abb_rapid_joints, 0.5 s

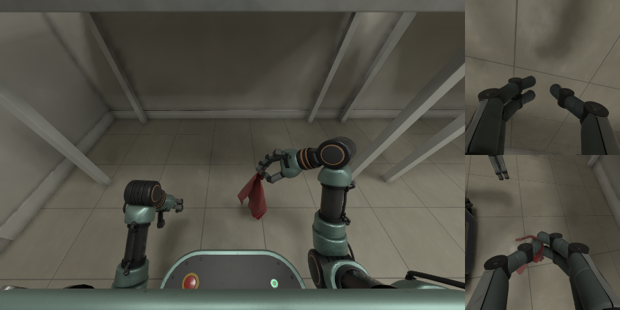R joints 13 5 131 47 -112 32, 452 -105 374, 30 61 -73, 95 -12 30, 0, tips 0 -9 144, 12 1 147, -12 4 146. L joints -9 4 130 4 -109 -77, 384 247 196, 21 0 -98, -17 98 -4, 20, tips 0 19 146, 12 -18 146, -12 -18 146. Torso joints 60. Base. Head 0 49. Camera 130 0 819, 66 0 -75, 0 -100 0
T_ROB_R: MoveAbsJ [13.3,4.8,131.4,47.2,-112.4,32.0], vmax, fine, tool0;
T_ROB_R: g_MoveTo 0.0;
T_ROB_R: Set_thumb [0.0,-9.4,144.2];
T_ROB_R: Set_index [11.5,0.5,146.6];
T_ROB_R: Set_middle [-11.5,3.8,146.1];
T_ROB_L: MoveAbsJ [-9.0,3.9,130.2,4.0,-109.0,-77.3], vmax, fine, tool0;
T_ROB_L: g_MoveTo 20.0;
T_ROB_L: Set_thumb [0.0,19.4,145.5];
T_ROB_L: Set_index [11.5,-17.6,146.3];
T_ROB_L: Set_middle [-11.5,-17.8,146.4];
Set_torso [60.3];
Set_base [0.0,0.0,0.0];
Set_head [0.0,48.6];

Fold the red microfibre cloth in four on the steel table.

T_ROB_R: MoveAbsJ [13.7,5.0,135.2,51.5,-111.8,26.4], vmax, fine, tool0;
T_ROB_R: Set_thumb [0.0,8.6,135.0];
T_ROB_R: Set_index [11.5,-15.8,137.9];
T_ROB_R: Set_middle [-11.5,-11.0,138.8];
T_ROB_L: Set_index [11.5,-17.7,146.3];
T_ROB_L: Set_middle [-11.5,-17.9,146.3];
Set_base [0.0,-0.1,0.0];
